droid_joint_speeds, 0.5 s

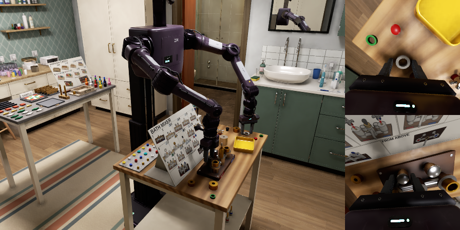R joints 72 19 -114 77 -57 -10 151, 454 -88 63, 0 0 -100, 3 100 0, 45. L joints 68 49 -121 67 -40 3 -104, 450 398 14, 0 0 -100, -62 -79 0, 53. Torso joints 922. Base. Camera 1047 -1119 814, -58 71 -40, 78 63 -1

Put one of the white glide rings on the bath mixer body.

[0.00, 0.00, 0.00, 0.00, 0.00, 0.00, 0.00, 0.59, 0.00, 0.00, 0.00, 0.00, 0.00, 0.00, 0.00, 0.68, 0.000, 0.000, 0.000, 0.000]
